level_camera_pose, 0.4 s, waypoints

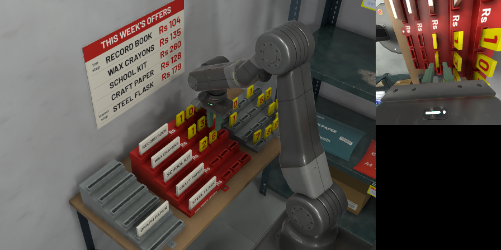R 88 983 1101, 0 100 0, -76 0 65, 22. Base. Camera 1129, 0 67 75, 100 0 0
R522746525500600500424500565022 B500500500

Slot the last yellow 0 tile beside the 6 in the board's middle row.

R531737543500600500424500564022
